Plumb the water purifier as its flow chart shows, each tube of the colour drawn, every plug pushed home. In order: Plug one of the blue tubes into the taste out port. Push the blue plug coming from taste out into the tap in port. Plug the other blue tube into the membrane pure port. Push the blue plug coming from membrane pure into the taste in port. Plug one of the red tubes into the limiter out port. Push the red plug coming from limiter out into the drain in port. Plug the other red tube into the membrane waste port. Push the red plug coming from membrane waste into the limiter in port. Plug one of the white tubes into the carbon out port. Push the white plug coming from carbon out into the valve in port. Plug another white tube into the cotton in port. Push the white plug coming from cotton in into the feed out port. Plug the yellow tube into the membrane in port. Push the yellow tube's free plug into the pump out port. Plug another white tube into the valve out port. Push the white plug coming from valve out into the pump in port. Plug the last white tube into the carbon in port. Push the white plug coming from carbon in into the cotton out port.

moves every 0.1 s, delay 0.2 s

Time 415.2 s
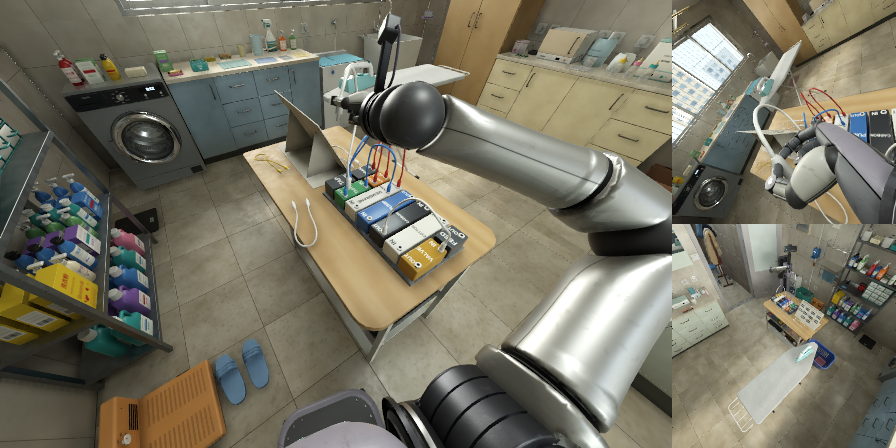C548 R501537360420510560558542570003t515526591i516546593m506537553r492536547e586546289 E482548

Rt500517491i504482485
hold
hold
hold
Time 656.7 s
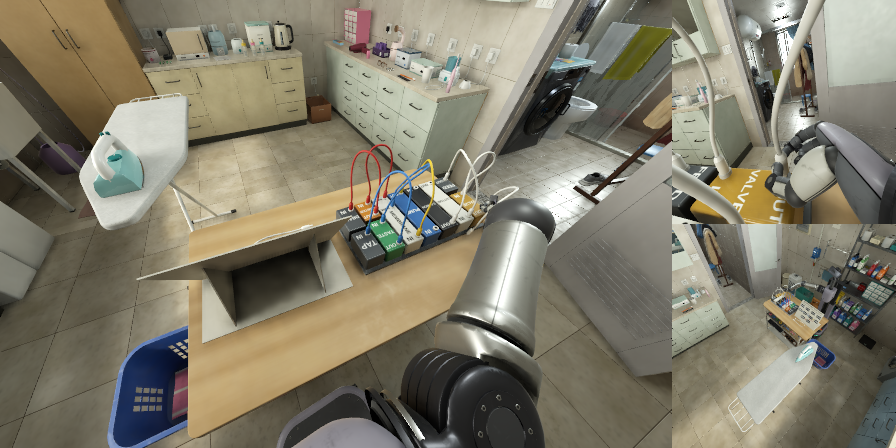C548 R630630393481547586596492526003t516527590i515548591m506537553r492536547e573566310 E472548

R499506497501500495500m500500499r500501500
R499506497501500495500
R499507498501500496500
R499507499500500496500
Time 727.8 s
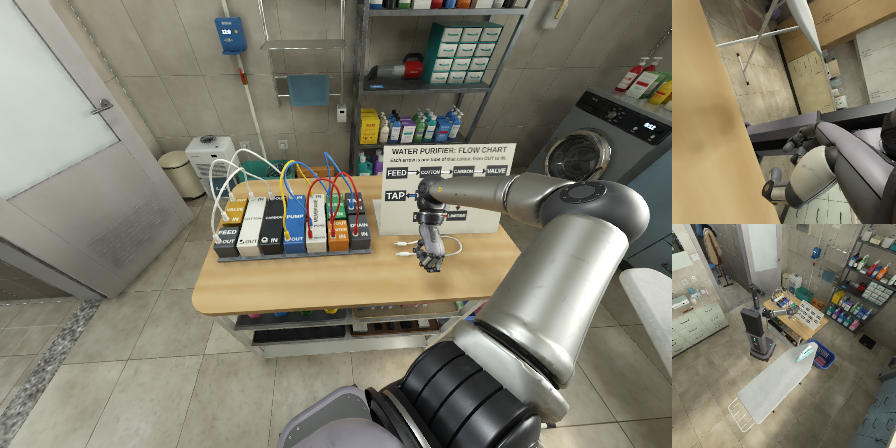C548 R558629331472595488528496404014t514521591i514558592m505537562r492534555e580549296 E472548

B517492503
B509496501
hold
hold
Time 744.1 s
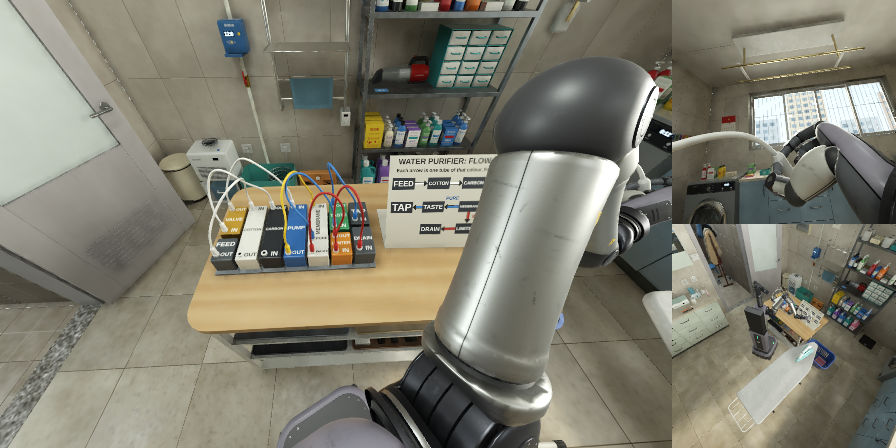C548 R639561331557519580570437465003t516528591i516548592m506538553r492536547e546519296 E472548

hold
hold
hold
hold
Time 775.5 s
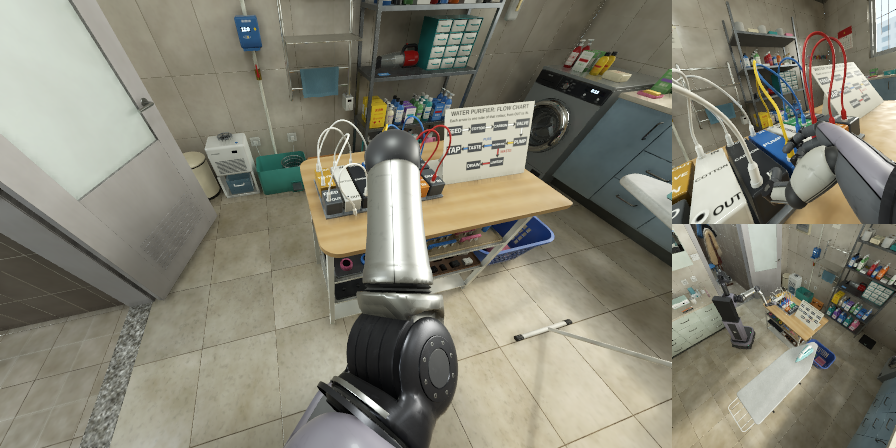C548 R536626403444541572572482567014t514521590i514558592m506536562r492534555e523549331 E445548

R470543477499514497500e493527508
R470541482499512498500e492531508
R476532490499509498500
R483522496
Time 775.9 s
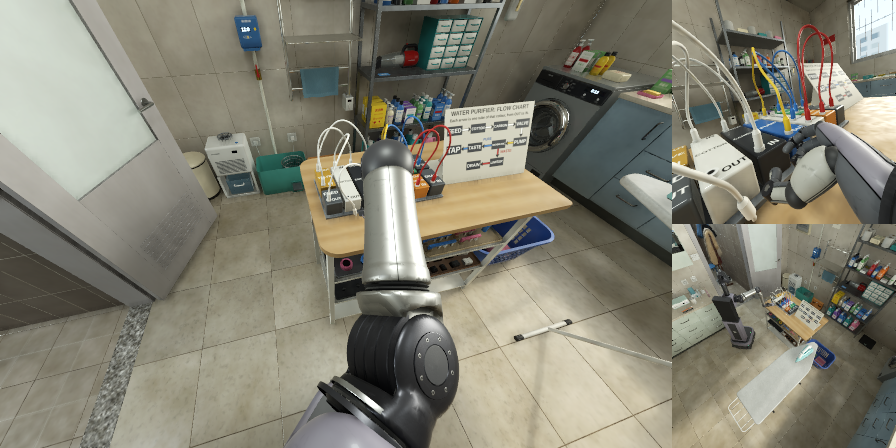C548 R529638396455543578580480557014t514521590i514558592m506536562r492534555e521555333 E445548

R490511500
R495504500500501500500
hold
hold
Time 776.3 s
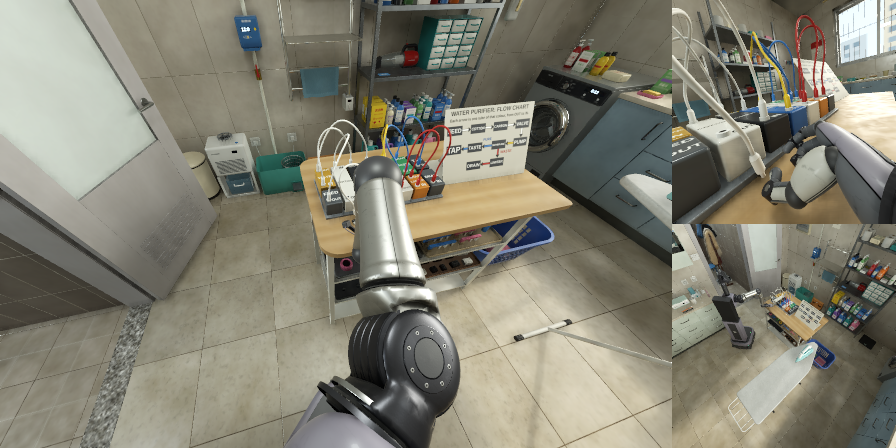C548 R523647394462544581584479551014t514521590i514558592m506536562r492534555e519563335 E445548

hold
R496499505
R493499510
R490499515
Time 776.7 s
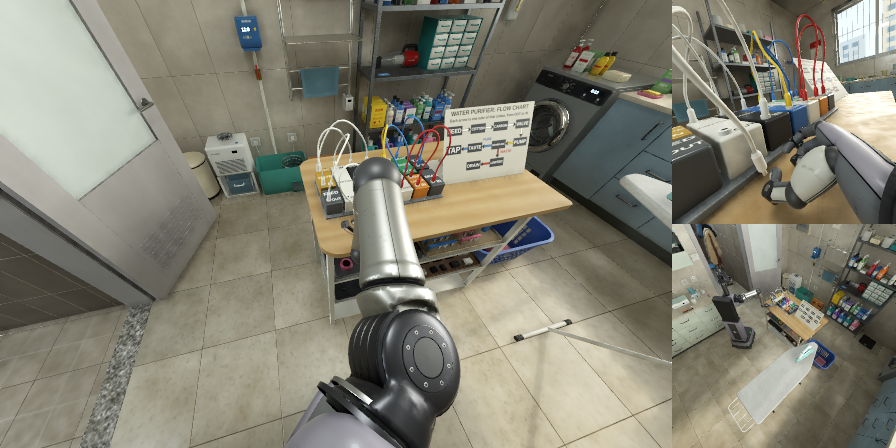C548 R522647394462544582584479550014t514521590i514558592m506536562r492534555e519563335 E445548

R489499517
R490499514
R493499510
hold
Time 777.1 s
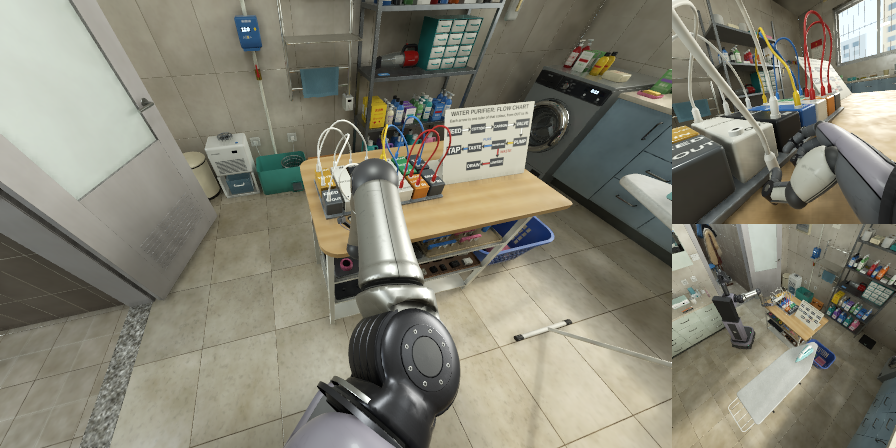C548 R519647400462544582584479550014t514521590i514558592m506536562r492534555e518564335 E445548

hold
R499499500
Rt500504500i500496500
Rt500505500i500495500
Ri501495500
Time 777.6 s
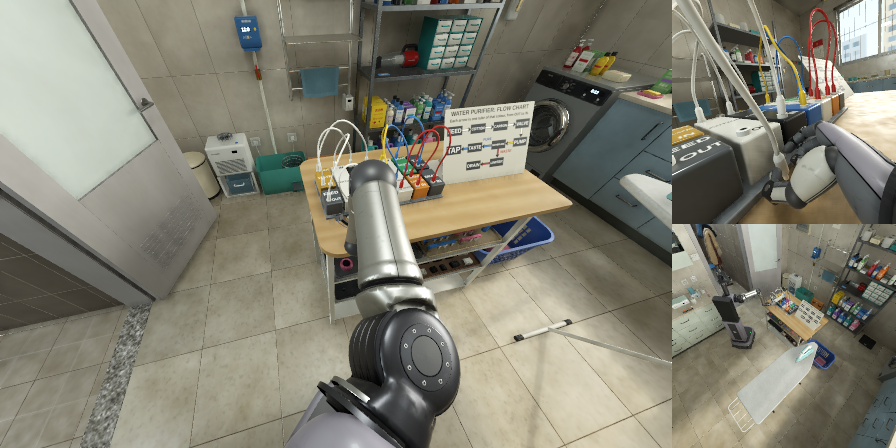C548 R518647401462544582584479550014t514521590i514558592m506536562r492534555e517564335 E445548

Ri501495500
Ri500495500
Rt500502500i500495500
Rt500503500
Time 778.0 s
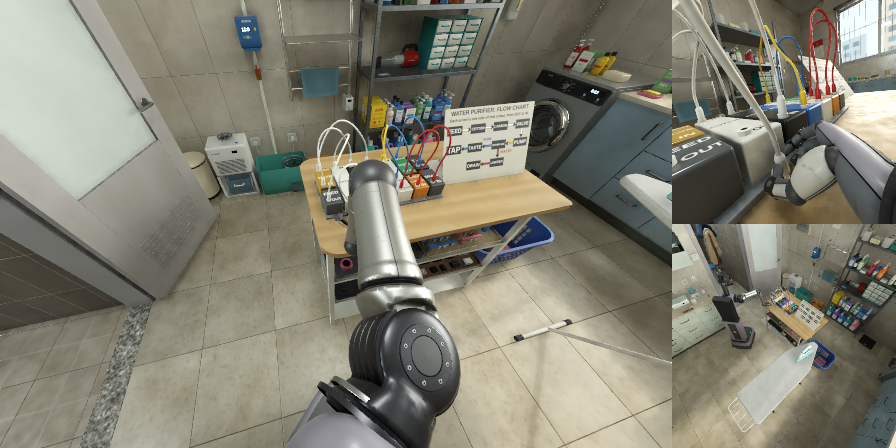C548 R517647402462544582584479550006t514526590i515552592m506536562r492534555e517564335 E445548

Rt500500499i500498498
Rt501502498i501496497m500500498r500500498
Rt501505497i501494496m500500497
R500499499i501495498r500500497
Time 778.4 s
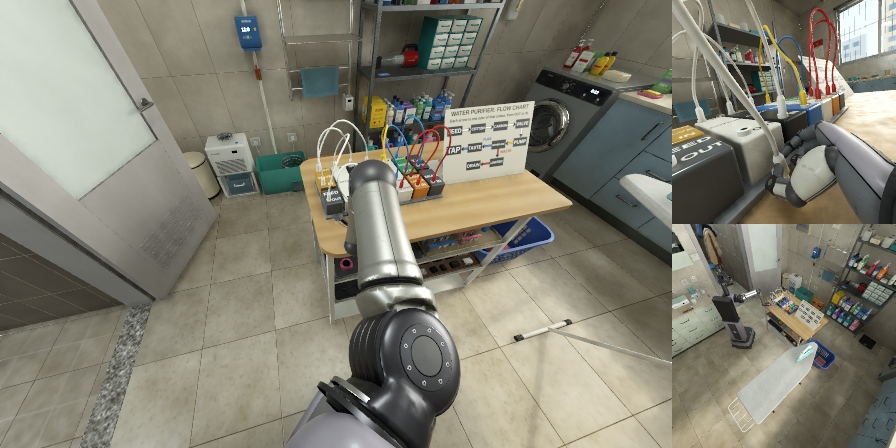C548 R518647402462544582584479550004t514526591i515549592m506536562r492534555e517564335 E445548

Rt500506498i501494498m500500497
Rr500500498
Rt500507498i501493497m500500497r500500498
Rr500500498
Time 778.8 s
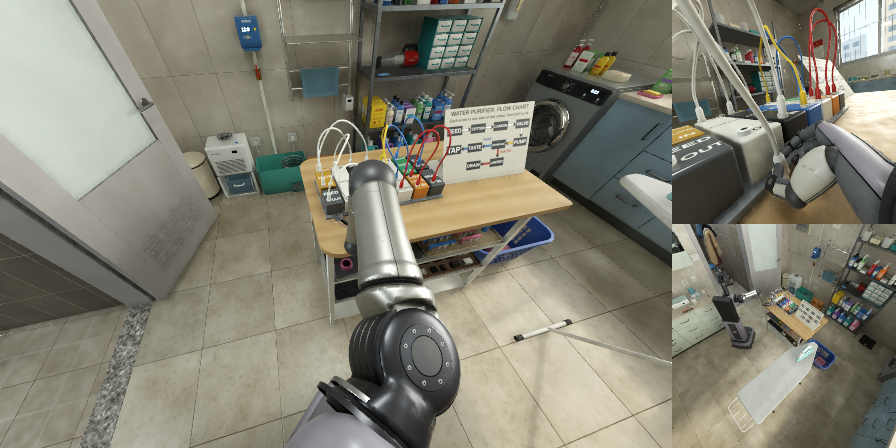C548 R518647402462544582584479550004t515526590i515548592m506536559r492534552e517564335 E445548

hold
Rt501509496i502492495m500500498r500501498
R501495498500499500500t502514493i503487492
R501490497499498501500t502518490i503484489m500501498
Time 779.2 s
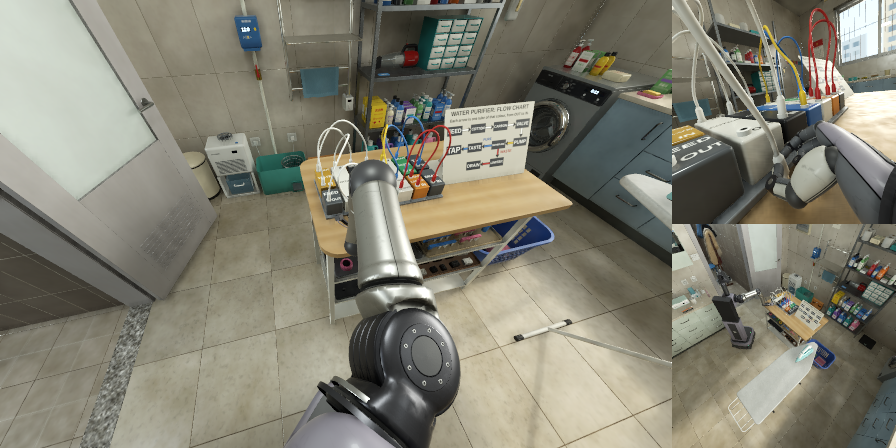C548 R518647402462544582584479550004t514526590i515548592m506536556r492534550e517564335 E445548

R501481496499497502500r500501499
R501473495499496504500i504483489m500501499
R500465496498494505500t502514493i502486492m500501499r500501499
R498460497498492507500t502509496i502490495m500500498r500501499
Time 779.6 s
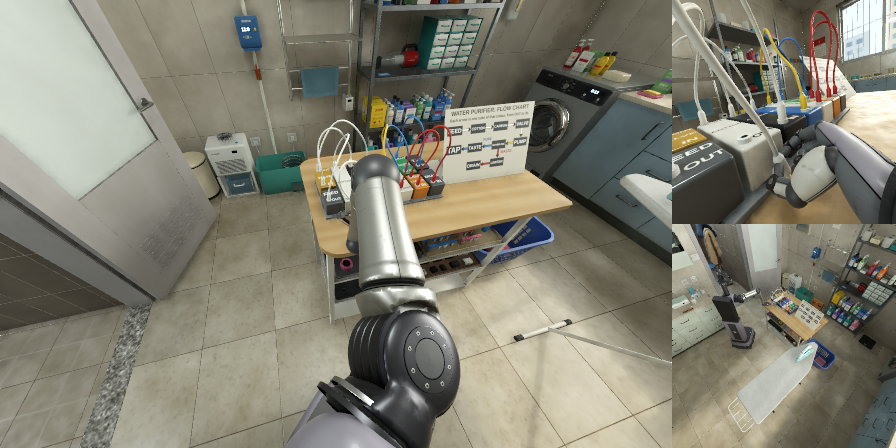C548 R518644401460544580583481552003t514527590i516548592m506537554r492535548e518561334 E445548

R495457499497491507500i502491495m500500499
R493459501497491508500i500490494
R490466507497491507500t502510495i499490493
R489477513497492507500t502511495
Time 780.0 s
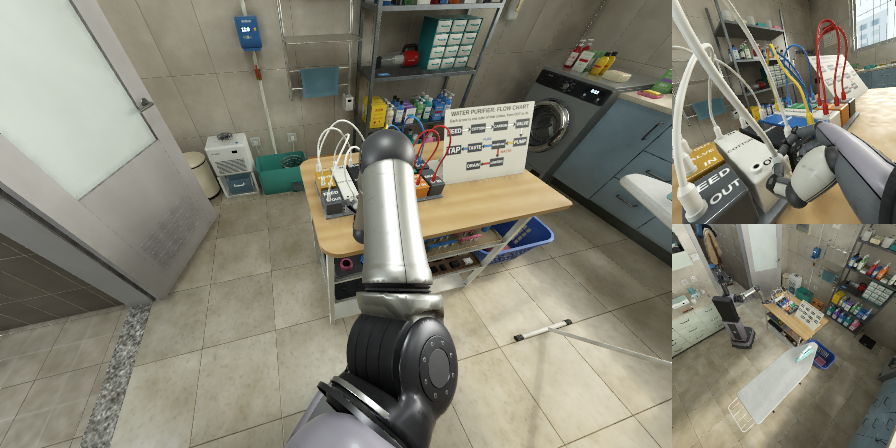C548 R517631400449543575579489560003t514527590i518548593m506538552r492536547e520548331 E445548

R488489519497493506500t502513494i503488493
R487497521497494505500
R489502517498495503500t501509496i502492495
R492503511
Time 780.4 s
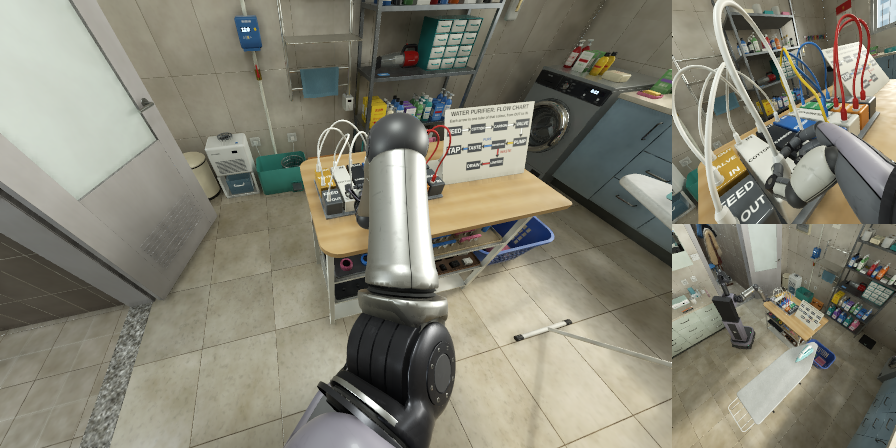C548 R513623405439541568574497568004t515526591i515548592m506538552r492536547e523541328 E445548

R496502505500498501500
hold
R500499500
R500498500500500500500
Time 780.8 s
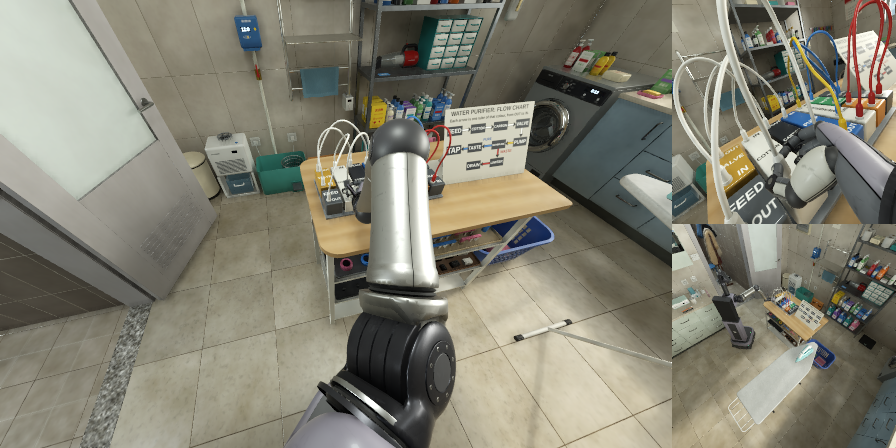C548 R510624408436541565571500571004t515527591i516548592m506538552r492536547e524543329 E445548

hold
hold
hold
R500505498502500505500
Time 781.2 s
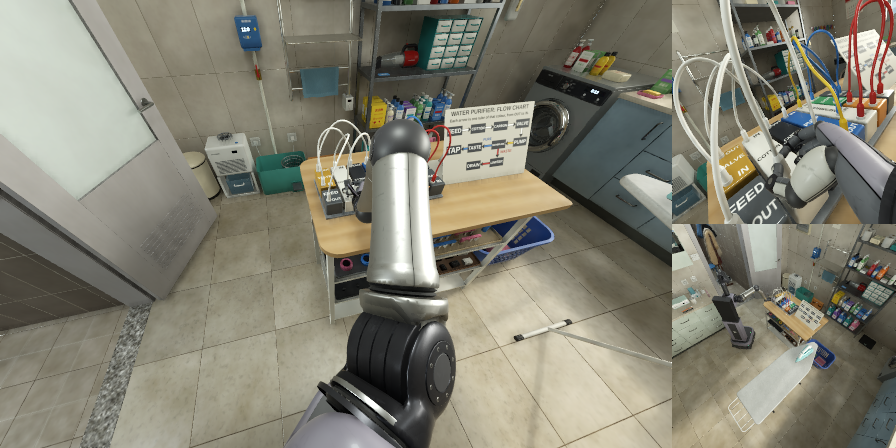C548 R510624409435541565571500571004t515527591i516548592m506538552r492536547e524544329 E445548

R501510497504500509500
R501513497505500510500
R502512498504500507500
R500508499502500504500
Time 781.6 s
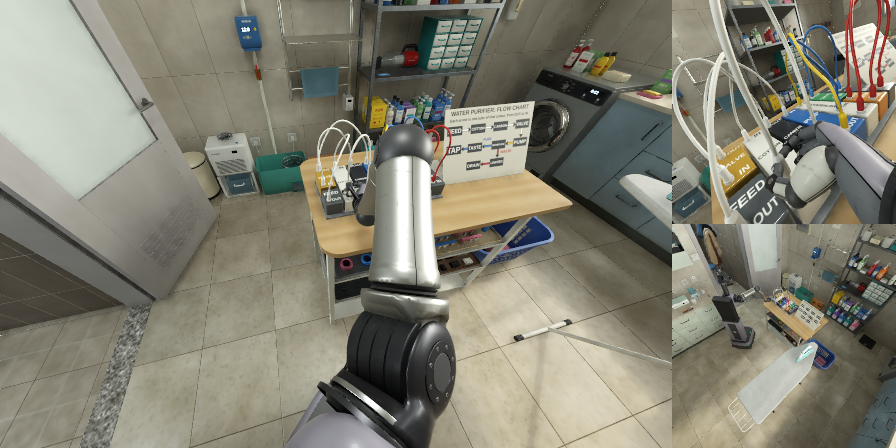C548 R510626408433535566571503571004t515527591i516548592m506538552r492536547e526546330 E445548

R500506499
hold
Rt502510496i501491495
Rt502512494i501489493
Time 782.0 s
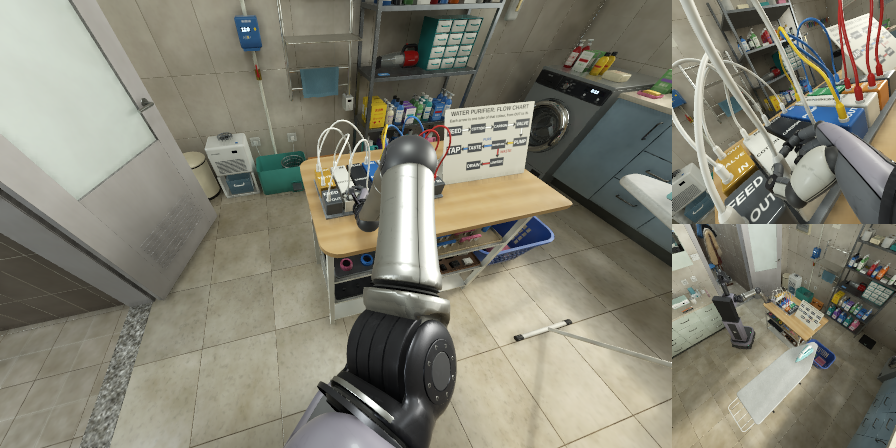C548 R510629408432530567571505571004t515527591i517548592m506538552r492536547e530551331 E445548

Rt502513493i501488492
Rt502515492i501486491
Rt502516492i502485490
R499501498497500497500t501515493i502486491
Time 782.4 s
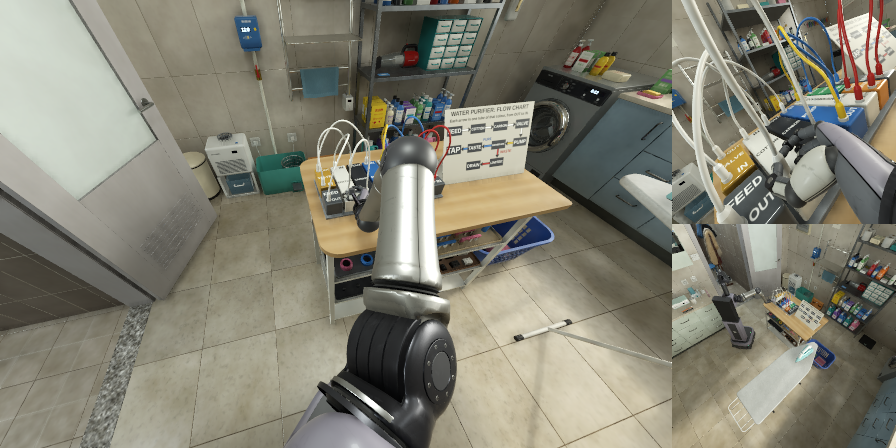C548 R511629408432530567571505571004t515527590i516548592m506538552r492536547e530551331 E445548

R499500498495500495500t501513493i502487492
R499500498492500492500t501512494i502489493
R500500498492500492500t501511495
Rt500507497i499492496
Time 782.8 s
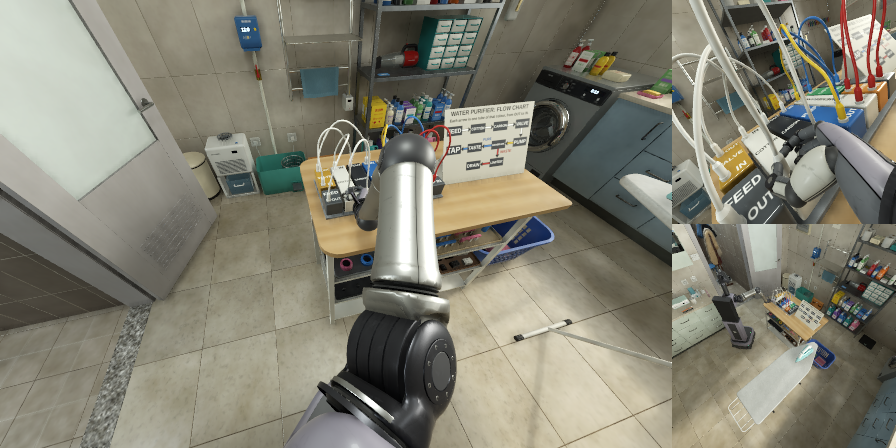C548 R510630408433534565571504571003t516527591i517548592m506538552r492536547e529550331 E445548

R501500499497500497500i498493496
Ri499492495
Rt501509496
Ri501490494
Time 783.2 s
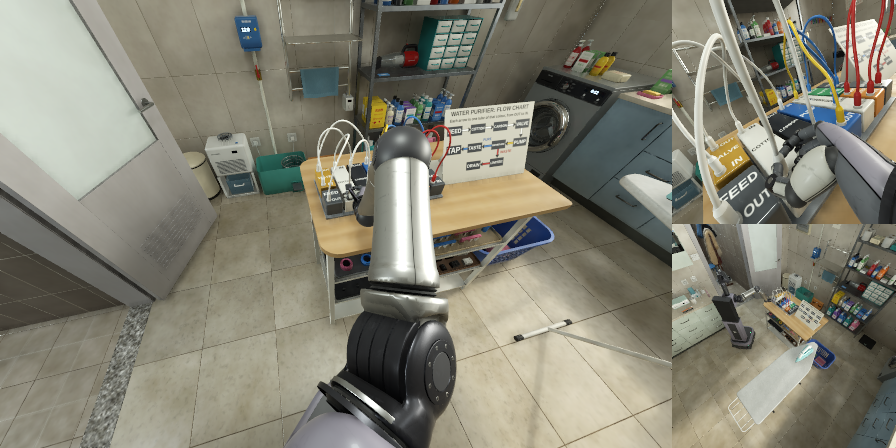C548 R511630408435542563571504570004t515527591i516548593m506538552r492536547e526547330 E445548

Rt501512494i501488492m500500501
R499502500502500499500t502520488i503481486r500499501
R498505500503500497500t504526482i505476479
R498506500504500496500
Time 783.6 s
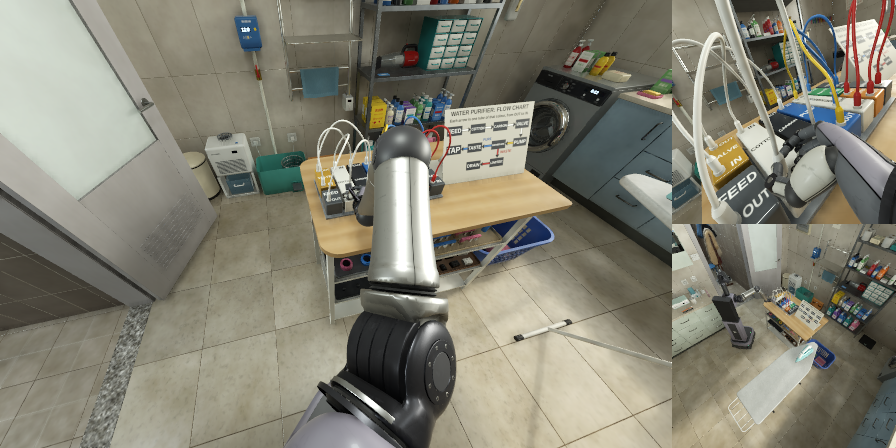C548 R511630408435543563571504570004t516527591i516548592m506538553r492536547e526547330 E445548

R499508498504500495500t504527481r500501499
R500506498504500496500t503527481
R500507497503500496500
R500507497503500497500
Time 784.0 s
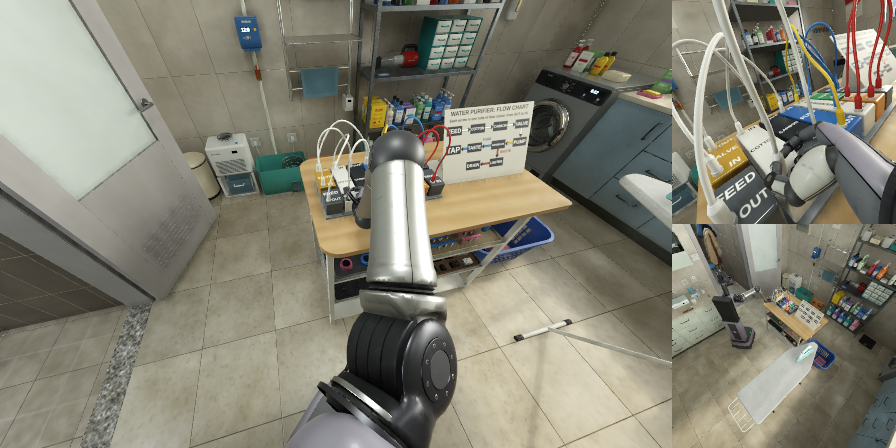C548 R511631409437542565571497570003t518527591i516548592m506538553r492536547e524549331 E445548

R499508497502500497500
R498509498502500497500
R497509500502500497500
R497509500502500497500
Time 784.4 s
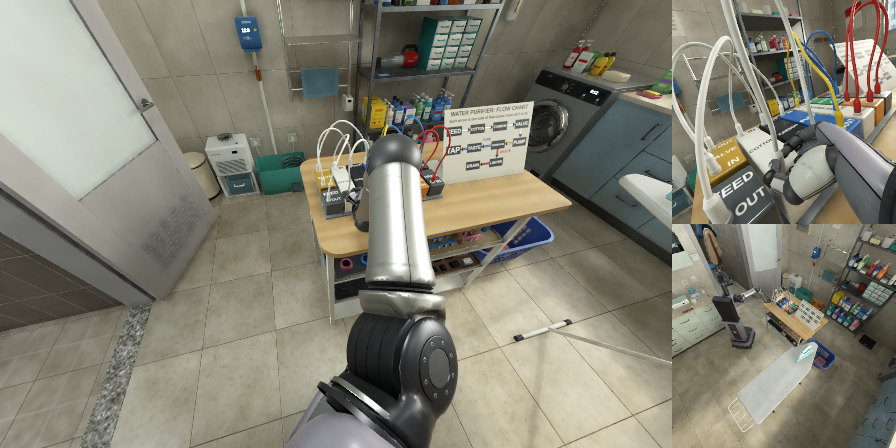C548 R511631409439541567571491570003t520528591i515549592m506538553r492537547e524551332 E445548

R497509500502500496500
R497510499502500496500t497525480i506475479m500500499
R498510498501500497500
R499511498500500498500
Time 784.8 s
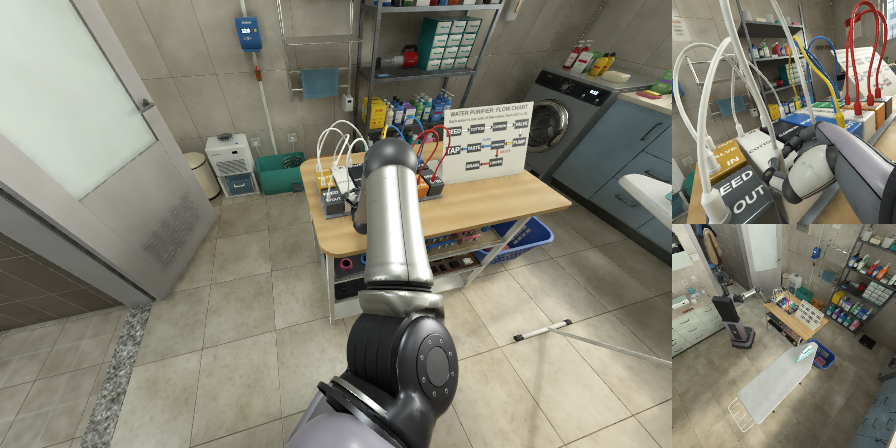C548 R511632409440541569570486570002t521529591i515549592m506538553r492537547e523553333 E445548

R499509498500500499500
R499507499500500499500
R499507499500500499500
R499507499500500498500
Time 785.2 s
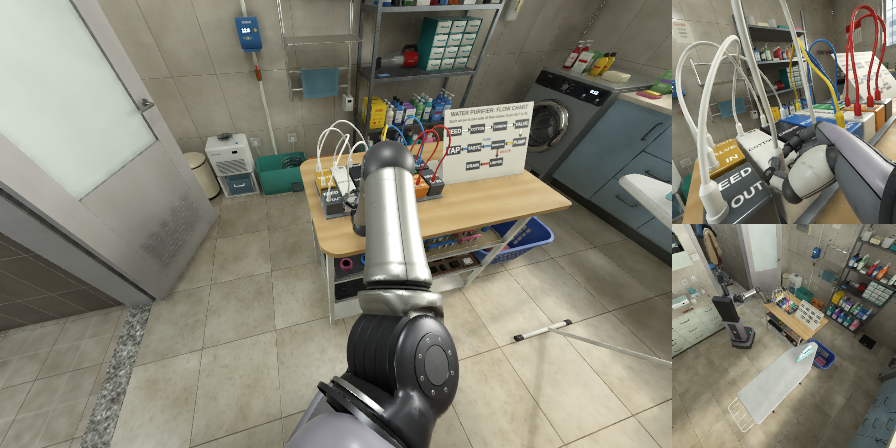C548 R511633409441541570570483569002t521529591i515549593m506538552r492537547e522554333 E445548

R498507498501500498500
R498507498502500497500
R499507497502500497500
hold
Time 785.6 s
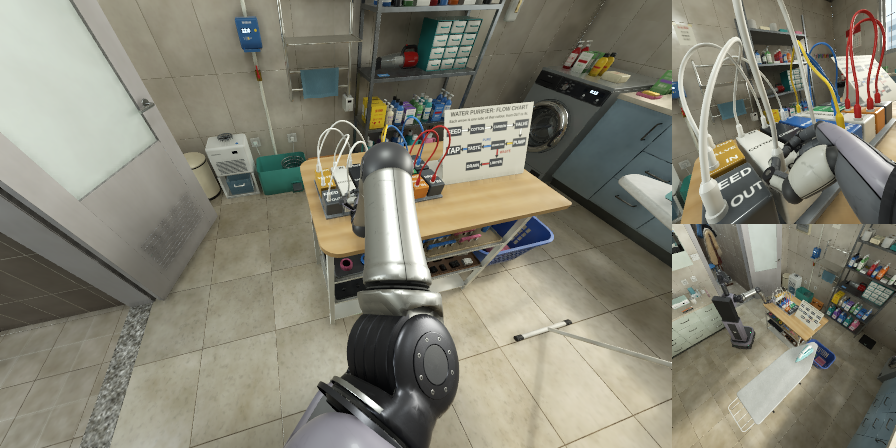C548 R511633409442541571570480569001t522530591i515549593m506538552r492537547e522555334 E445548

hold
hold
R499502498
R499498499500500500500t499519487i505479485
R499497499t499507496i502492496
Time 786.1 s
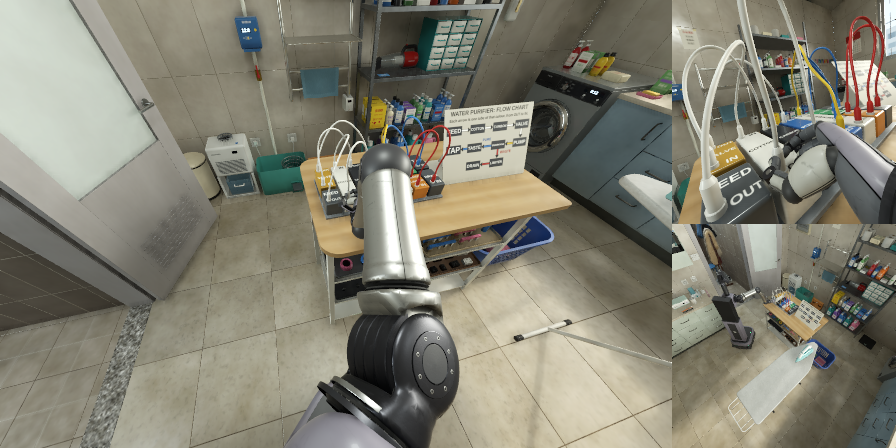C548 R511633409443540572569477568001t522530591i515549593m506538552r492537547e521556334 E445548

Rt500499500i500501500
Rt500498500i500502500
R499498499t500497500i499503500
Rt500496500i499504500
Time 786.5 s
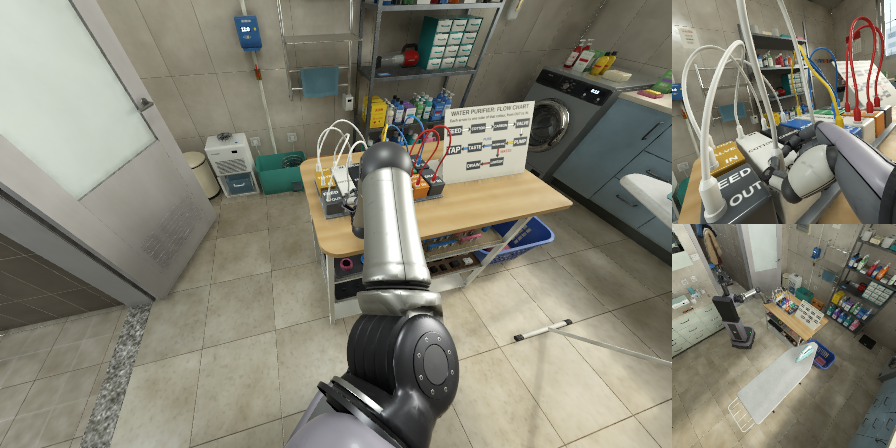C548 R511633408443540572569477568003t522529591i515550593m506538552r492537547e521555333 E445548

Rt496494500i499507499m500499504r500499504
Rt495495500i500505499m500498506r500497505
Rt495498500i500502499m500499507r500498505
Rt496500500m500500505r500499504
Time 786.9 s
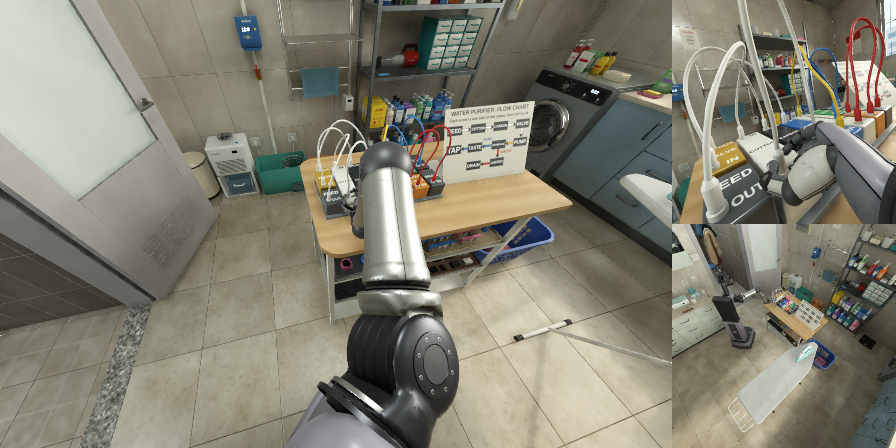C548 R511633408443540572569477568011t520523591i514556592m506537555r492536549e521554333 E445548

R500499498t497498500i500501500m500501504r500500504
R502497494t498498500
R505494489
R510489479
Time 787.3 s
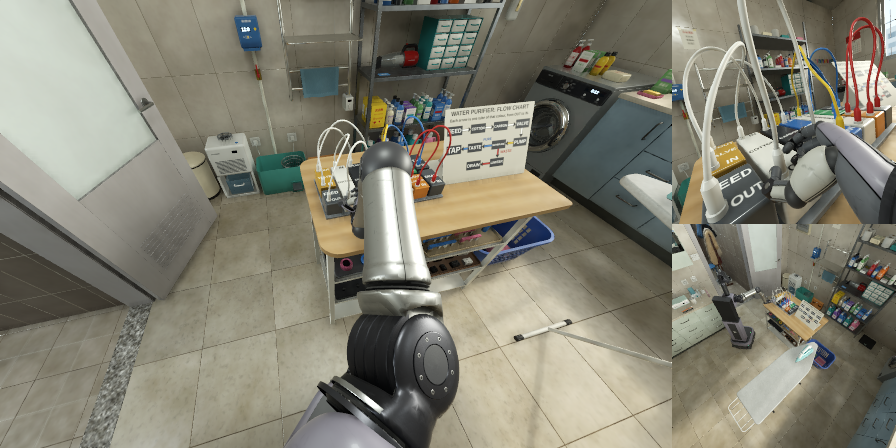C548 R511633408443540572569477568013t515521591i514558592m506537561r492534554e521555333 E445548

R514484471t499496500i499504500
R518478462t498488501i498512500
R519474457t498487502i498513502
R520470452t499491502i499509502
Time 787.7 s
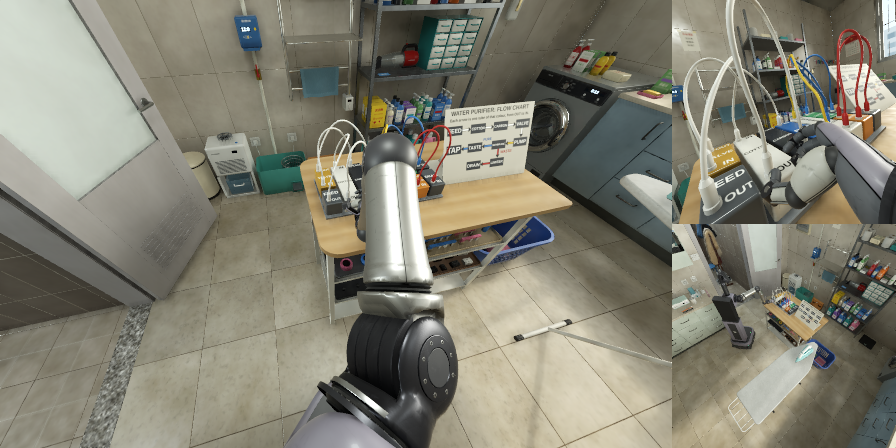C548 R515629400443540572569477568018t514518591i514561592m506537562r492534555e522550331 E445548

R519468452
R515472459
R511479469
R506488482
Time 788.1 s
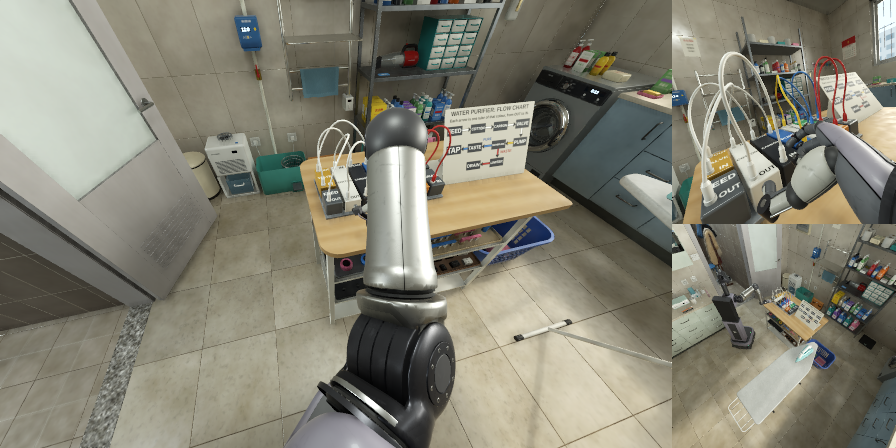C548 R521619385443540572569477568035t513507593i512572594m506537562r492534555e521539327 E445548

hold
hold
hold
hold
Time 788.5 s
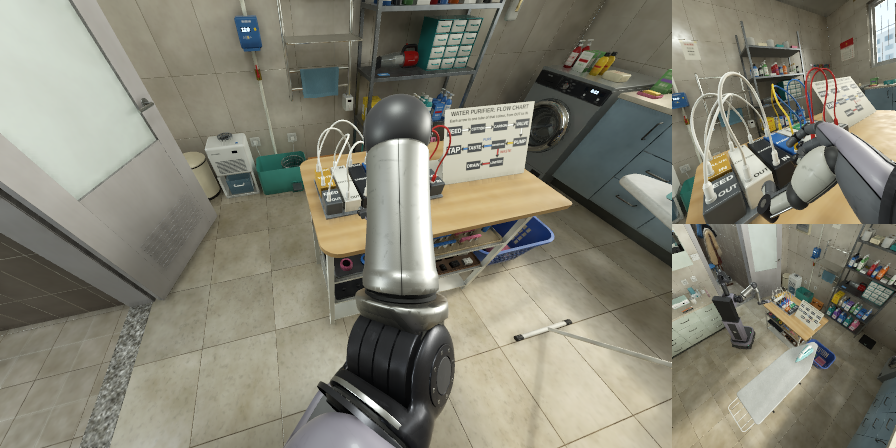C548 R524615379443540572570477568035t513507593i512572594m506537562r492534555e520534323 E445548

R499499499
hold
hold
hold
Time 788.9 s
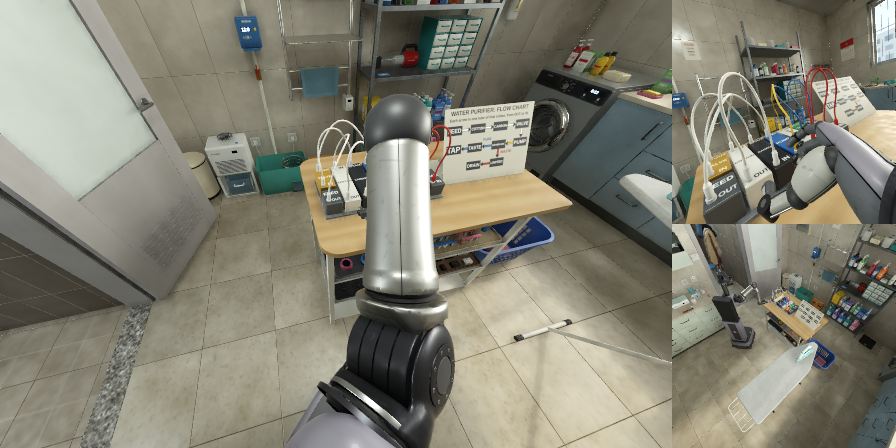C548 R524615379443540572569477568035t513507593i512572594m506537562r492534555e520534323 E445548

hold
hold
hold
hold
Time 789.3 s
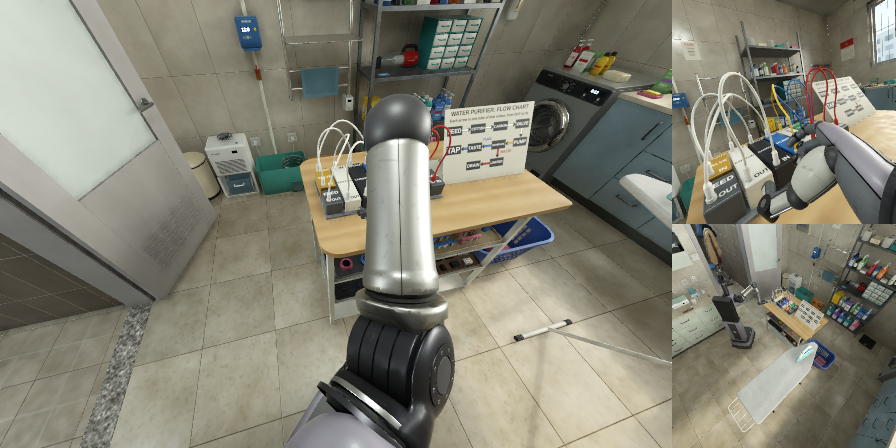C548 R524615379443540572569477568035t513507593i512572594m506537562r492534555e520534323 E445548

done
